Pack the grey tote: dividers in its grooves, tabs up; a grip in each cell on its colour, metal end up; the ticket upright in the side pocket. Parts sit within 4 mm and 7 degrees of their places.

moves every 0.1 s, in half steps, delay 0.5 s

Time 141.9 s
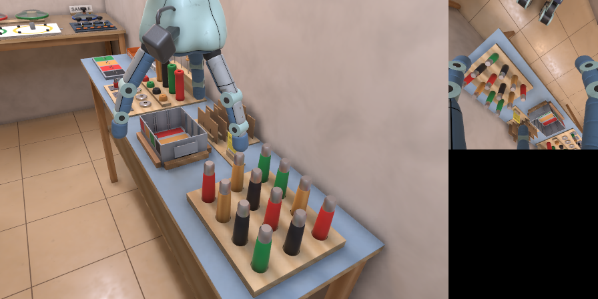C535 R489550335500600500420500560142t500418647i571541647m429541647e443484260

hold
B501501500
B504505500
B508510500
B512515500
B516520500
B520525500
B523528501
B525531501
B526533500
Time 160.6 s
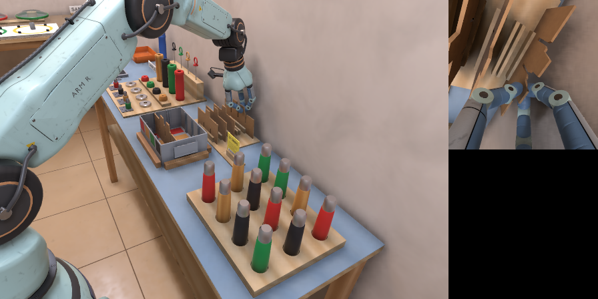C535 R519616474525596514582472549000t500491646i505504647m494505646e461529393

R488474490493500511500
R485462488496500508500
R486450490
R484440491499500504500t500518488i473479476m525480477
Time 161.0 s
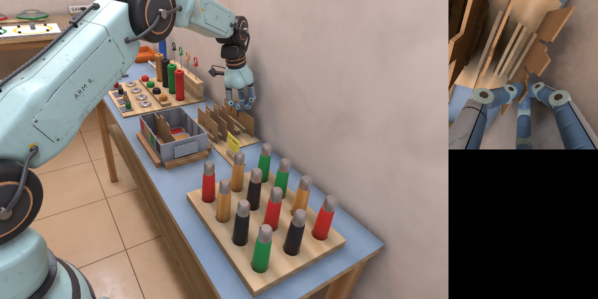C535 R518616474520597511584477550000t500492646i505505647m494505646e462531394

R476420487499500504500
R471414483498500505500t500512492
R454426472498500507500
R433444460499500509500
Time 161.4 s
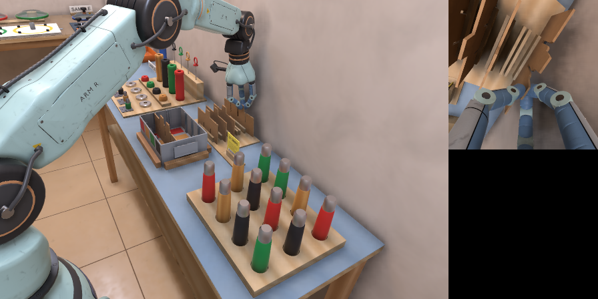C535 R517613473513599507585485550000t500495645i505508648m495509647e464534395

R417466451496500508500
R413488448496500508500
R411504447497500510500
R411512447497500510500t500511493i475483479m524484480
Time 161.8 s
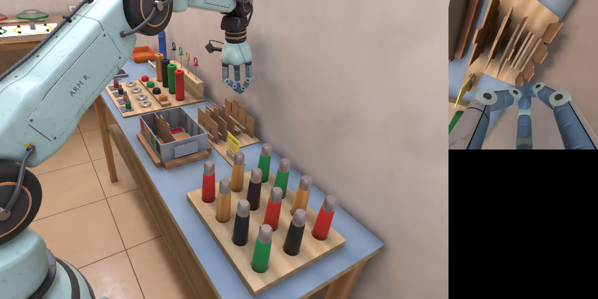C535 R512597470510599507586488550000t500499642i506506647m494506647e461527392

R414514450498500507500t500504497i483488487m516489488
R417516453498498507500t500498501i491493494m508494495
R440516464498500507500t500494502i497497497m502497498
R467516478
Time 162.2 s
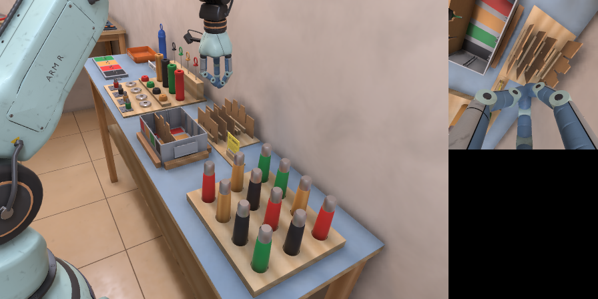C535 R494591459504600505586494551000t500499642i506506647m494506647e453511382

R487510492499500503500m503498498
Ri495498498
Rt500496503i498500501m502499501
R500500500m502499500
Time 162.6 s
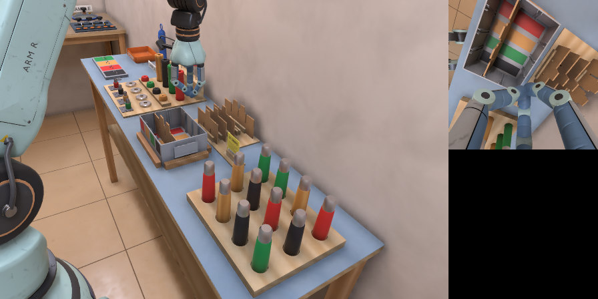C535 R476594448499600505586498551000t500497643i506505647m494505647e444500372

R503502501t500489502i508505500m492505500
R513504508501500497500t500489501i509506499m491506499
R528508518502500495500t500492500
R551516530503500490500i505502500m496502500
R575522543503500486500i502500500
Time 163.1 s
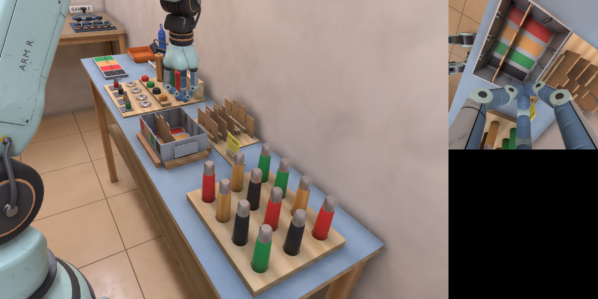C535 R473596446498600504586500551000t500493644i507505648m493505647e443499370

R586526550505500485500t500501501
R586526550507500485500
R587526552507500483500
R589526553507500483500i499499499m501499499
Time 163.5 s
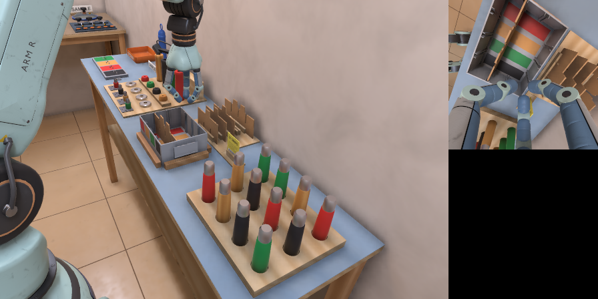C535 R476597448500600505586498551019t500482646i514510647m486509647e444500372

R587526552508500482500
R583524547508500482500
R562518537506500487500
R540512524504500492500
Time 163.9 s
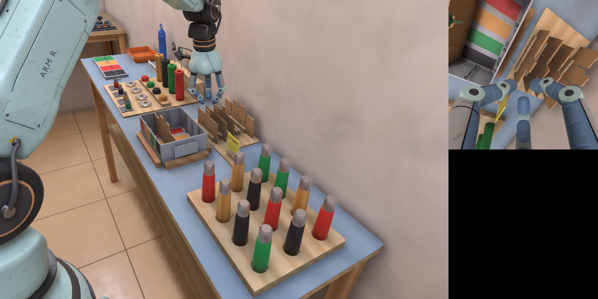C535 R493602459509599508585488551021t500482647i516510647m484510647e451509381

R521506512502500495500
hold
hold
hold
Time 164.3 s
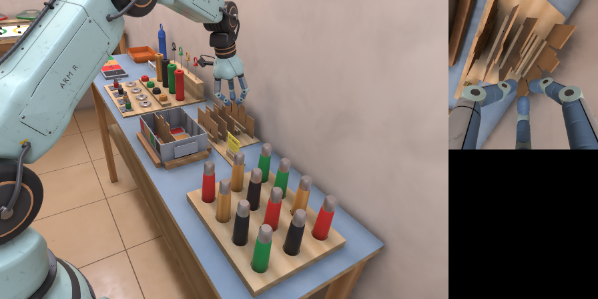C535 R512607470521597513583476550019t500482647i515509647m485509646e458521389

R503506503
R508516506
R508528506
R503534503t500505500i496498500m503498500
